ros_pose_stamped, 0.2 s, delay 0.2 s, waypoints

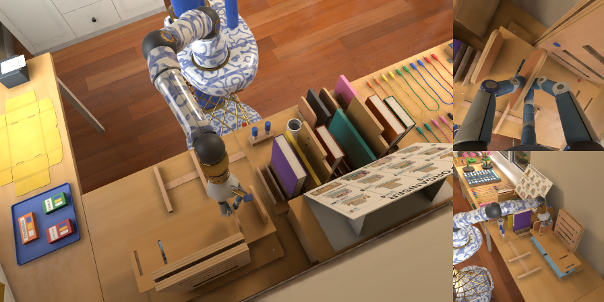R 695 -181 242, 36 -2 -93, 1 -100 3, 4, tips 0 -15 145, 6 4 142, -6 4 143. Base. Camera 929 -209 1129, -42 9 -90, 39 92 -9
pose: {position: {x: 0.6947, y: -0.1813, z: 0.2424}, orientation: {x: 0.983, y: 0.008, z: 0.184, w: 0.013}}
gripper: {position: 0.0036}
thumb: {thumb_x: 0.0000, thumb_y: -0.0147, thumb_z: 0.1451}
index: {index_x: 0.0061, index_y: 0.0043, index_z: 0.1425}
middle: {middle_x: -0.0060, middle_y: 0.0041, middle_z: 0.1426}
base: {forward: 0.0000, left: 0.0000, turn_left: 0.000}

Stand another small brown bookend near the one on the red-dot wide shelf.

pose: {position: {x: 0.6973, y: -0.1837, z: 0.2344}, orientation: {x: 0.982, y: 0.008, z: 0.186, w: 0.015}}
gripper: {position: 0.0063}
thumb: {thumb_x: 0.0000, thumb_y: 0.0103, thumb_z: 0.1292}
index: {index_x: 0.0010, index_y: -0.0117, index_z: 0.1345}
middle: {middle_x: 0.0010, middle_y: -0.0128, middle_z: 0.1336}
